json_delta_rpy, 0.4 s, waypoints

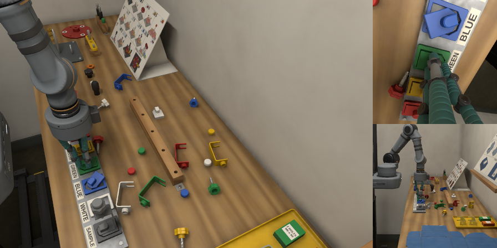R 308 39 36, 0 0 -100, -52 -86 0, 17. Base. Camera 318 -529 672, 36 63 -69, 89 -46 4

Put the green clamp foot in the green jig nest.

{"arm": {"position": {"x": -0.5, "y": -0.4, "z": -5.6}, "grip": 0.00}}
